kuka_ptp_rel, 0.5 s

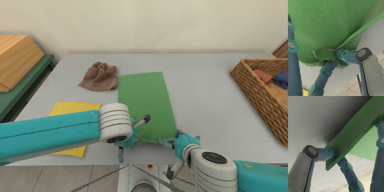R joints 9 28 -79 101 -18 -71 86, 248 -135 50, 52 1 -85, 85 4 52, 1, tips 0 -8 121, 75 0 122, 0 7 120, -83 0 119. L joints 21 15 -73 91 19 -81 152, 250 65 54, 9 1 -100, -23 -97 -3, 3, tips 0 11 121, 83 0 119, 0 -6 120, -76 0 121. Torso joints 681. Base. Head 0 54. Camera 148 0 485, 58 0 -81, 0 -100 0

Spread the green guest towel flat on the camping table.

R: PTP_REL {A1 -1.67, A2 -0.57, A3 -0.69, A4 -2.09, A5 -1.07, A6 1.42, A7 1.32}
R: GRIP(0.0)
L: PTP_REL {A1 -1.87, A2 -0.98, A3 -0.26, A4 -2.04, A5 -0.59, A6 1.12, A7 -0.58}
L: GRIP(0.0)
